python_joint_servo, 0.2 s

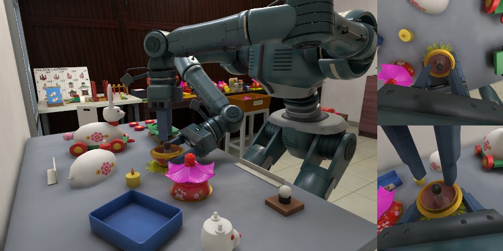R joints 91 -9 -126 88 -151 89 128, 537 45 22, 91 -15 -39, -16 -99 1, 84. L joints 98 13 -101 71 -80 84 -164, 535 43 88, 0 0 -100, -65 -76 0, 42. Torso joints 257. Base. Camera 798 576 262, -51 -82 -26, -85 53 -3
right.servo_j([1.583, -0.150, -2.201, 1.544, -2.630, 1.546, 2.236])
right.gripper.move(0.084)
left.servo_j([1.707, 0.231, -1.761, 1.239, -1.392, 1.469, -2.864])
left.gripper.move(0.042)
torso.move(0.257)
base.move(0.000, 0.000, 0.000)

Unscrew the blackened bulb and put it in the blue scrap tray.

right.gripper.move(0.074)
left.servo_j([1.704, 0.232, -1.762, 1.238, -1.394, 1.466, -2.864])
